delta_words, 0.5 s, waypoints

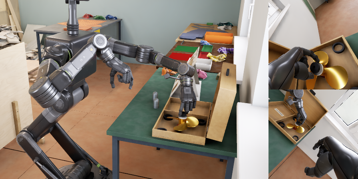R -47 474 1275, 0 100 0, 99 0 -11, 41, tips 15 8 124, 15 85 126, 6 43 74, -10 40 66, -21 39 60. L 262 660 1390, 0 100 1, 0 -1 100, 9, tips -5 -29 124, 34 -63 125, 7 -44 70, -10 -40 63, -22 -40 57. Base. Camera 1556, 1 36 93, 100 -2 0

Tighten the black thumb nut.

R right 0 open 1t499499500i500500500m500500500r500500500l500500500 L right 0 open 8t522503499i481498499m500500500r500500499l500500500 B500500500
